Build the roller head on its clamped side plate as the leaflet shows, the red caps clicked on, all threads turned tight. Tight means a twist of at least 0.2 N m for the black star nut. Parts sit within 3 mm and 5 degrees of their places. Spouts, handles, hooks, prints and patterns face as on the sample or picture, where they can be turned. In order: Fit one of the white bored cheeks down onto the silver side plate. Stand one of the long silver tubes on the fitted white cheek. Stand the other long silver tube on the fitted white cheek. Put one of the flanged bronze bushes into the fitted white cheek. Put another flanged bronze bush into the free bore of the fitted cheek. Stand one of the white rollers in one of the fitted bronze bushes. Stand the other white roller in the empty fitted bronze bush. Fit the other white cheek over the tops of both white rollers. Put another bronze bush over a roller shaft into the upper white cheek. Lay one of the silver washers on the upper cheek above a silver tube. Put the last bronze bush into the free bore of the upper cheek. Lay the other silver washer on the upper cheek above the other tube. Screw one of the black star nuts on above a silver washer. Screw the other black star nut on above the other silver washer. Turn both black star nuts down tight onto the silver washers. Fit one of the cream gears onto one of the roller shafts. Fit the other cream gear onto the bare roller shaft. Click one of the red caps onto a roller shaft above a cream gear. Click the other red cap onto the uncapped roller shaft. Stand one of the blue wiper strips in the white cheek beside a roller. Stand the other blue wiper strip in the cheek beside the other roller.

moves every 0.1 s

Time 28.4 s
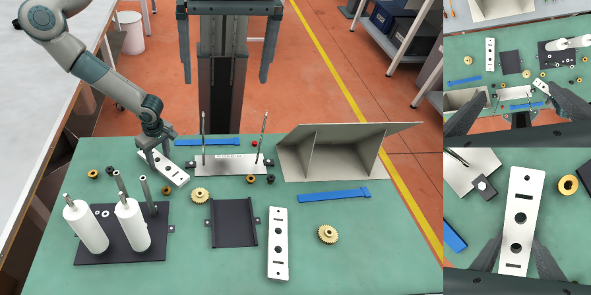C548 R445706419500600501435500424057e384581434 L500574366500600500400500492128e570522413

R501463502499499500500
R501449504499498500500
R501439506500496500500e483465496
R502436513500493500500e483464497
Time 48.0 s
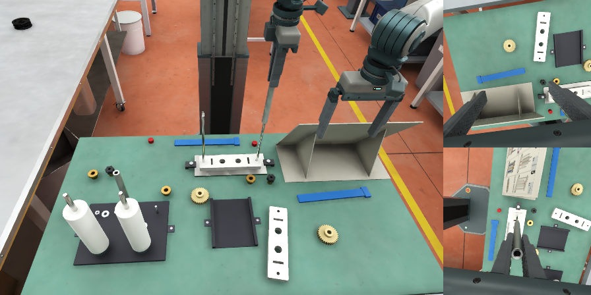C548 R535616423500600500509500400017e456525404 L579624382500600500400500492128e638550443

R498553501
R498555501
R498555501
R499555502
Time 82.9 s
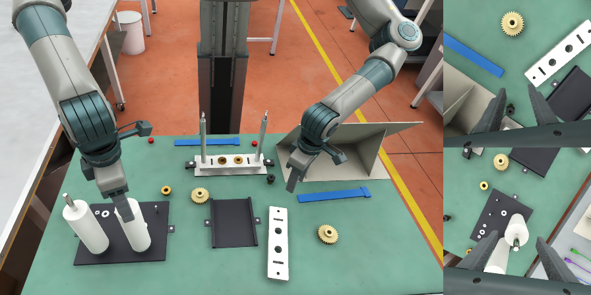C548 R445644339500600501542501409080e405550410 L559678380500600500435500424046e617587439

Re500513499 Le505514497
Re500514499 Le504514497
Re501514499 Le504514497
Re501514499 Le504515497
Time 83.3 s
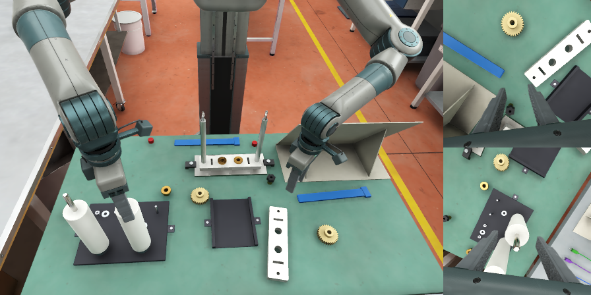C548 R445644339500600501542501409080e403554411 L559678380500600500435500424046e619592438

Re501514499 Le503514497
Re502513499 L500499501e502512497
R500499501e503511499 Le501510497
Re504508498 L500500501
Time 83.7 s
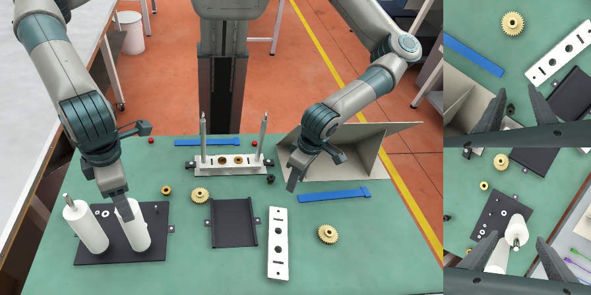C548 R445643339500600501542501409080e402557411 L559678380500600500435500424046e621596438

Re504507498 Le499506498
hold
hold
hold
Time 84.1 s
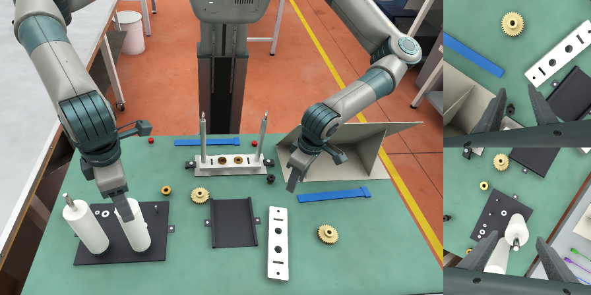C548 R444643339500600501542501409080e402558411 L559678380500600500435500424046e621597438

hold
hold
Le499495497
Le500485493
L500499501e500473488
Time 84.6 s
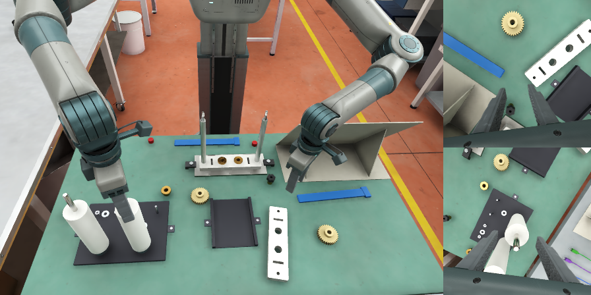C548 R445644339500600501542501409080e402558411 L559678380500600500435500424046e621596437

Le499467486
Le498466486
Le495466485
Le493466485
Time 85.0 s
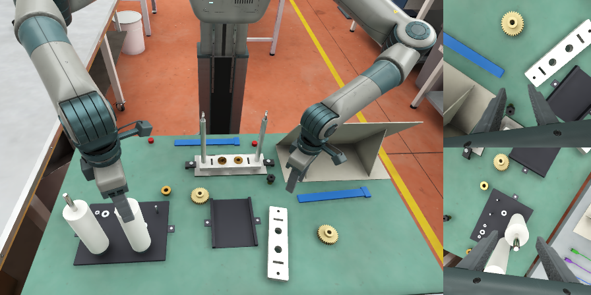C548 R445644339500600501542501409080e402558411 L559679380500600500435500424046e621585433

Le491466485
Le489466485
Le487466485
Le485465485
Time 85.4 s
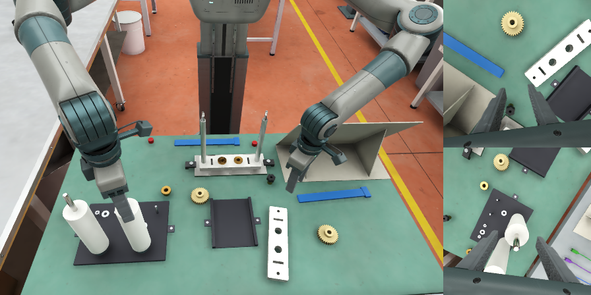C548 R445644339500600501542501409080e402558411 L559679380500600500435500424046e619573428

Le482465485
Le484470488
hold
hold
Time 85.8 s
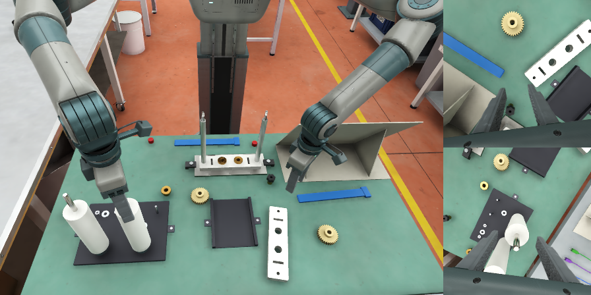C548 R444644339500600501542501409080e402558411 L559678380500600500435500424046e614562425

hold
hold
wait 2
R500504502499500500500
R499511502
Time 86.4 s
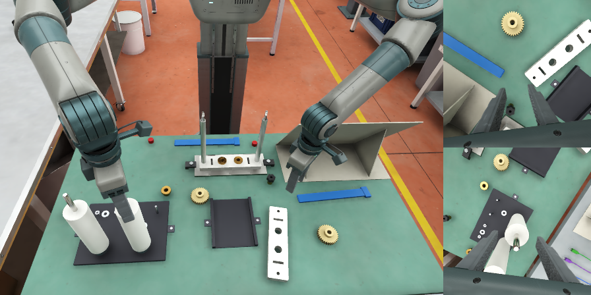C548 R445644339500600501542501409080e402559411 L559678380500600500435500424046e614562424

R499523502
R499532502499501501500
R500536502
R500533501
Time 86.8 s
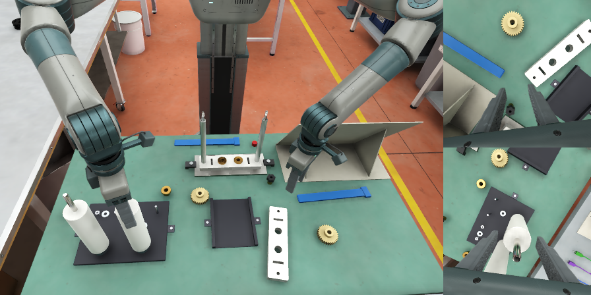C548 R444653339500600500541500409080e403563411 L559678380500600500435500424046e613562424

R500525502500500500500
R500517501
hold
hold
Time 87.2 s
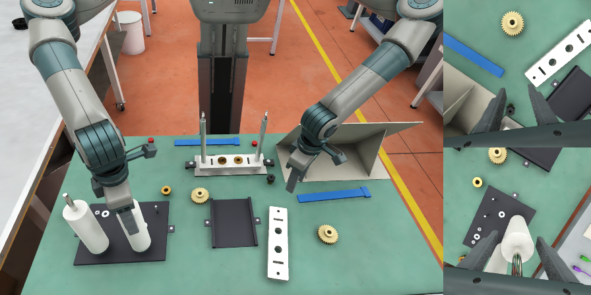C548 R444660339500600500541500409080e404568411 L559678380500600500435500424046e613562424

hold
R501499502500500500460
R501499502500500500460
R500499502500500500460
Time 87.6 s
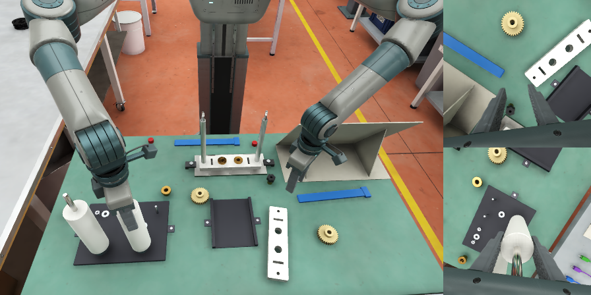C548 R444660339500600500541500409055e404568411 L559678380500600500435500424046e613562424

R500499501500500500490
R500499501500500500490
R500499501500500500490
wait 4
R501494502
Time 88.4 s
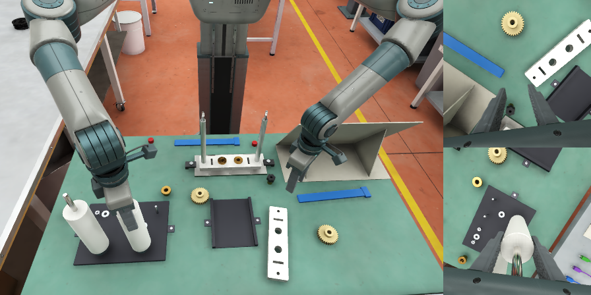C548 R444660339500600500541500409055e404568411 L559678380500600500435500424046e613562424

R501487502
R501473502
R501457501
R504446505
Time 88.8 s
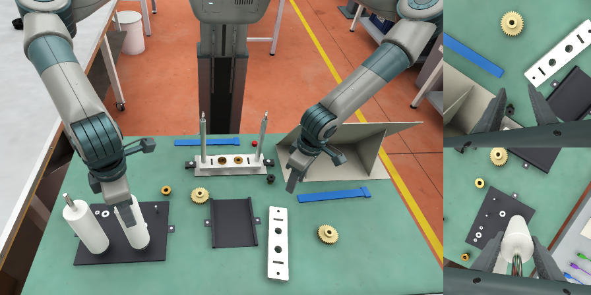C548 R444653339500600500541501409055e403565411 L559679380500600500435500424046e614562424

R509442511
R518449522499501500500
R528461532e495475502
R537476544
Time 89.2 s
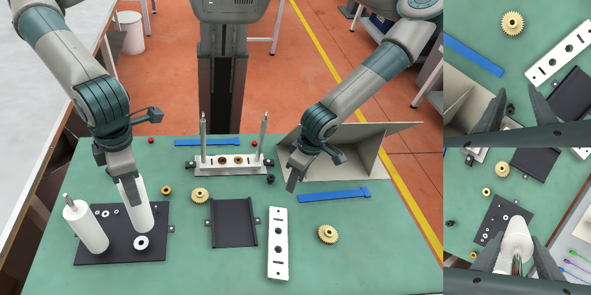C548 R450639345499600499541500409055e399556412 L559678380500600500435500424046e614562424

R543486551500501500500
R547492556
R548495557501502500500
R549496557501502499500
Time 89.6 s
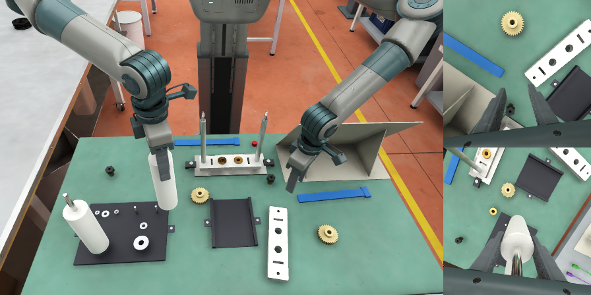C548 R466637362499600499539500408055e398552413 L559678380500600500435500424046e613562424

R549496557501502499500
R549496557e521496492
R548496557500501500500e525495491
R549496557500501500500e530494490
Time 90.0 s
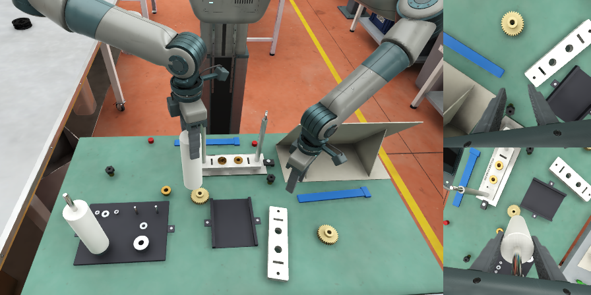C548 R482637380500600499538500407055e404550411 L559679380500600500435500424046e613562424

R548496557500502500500e535498489
R548495557e538498489
R548495557500502500500e542500489
R548496557e545498490
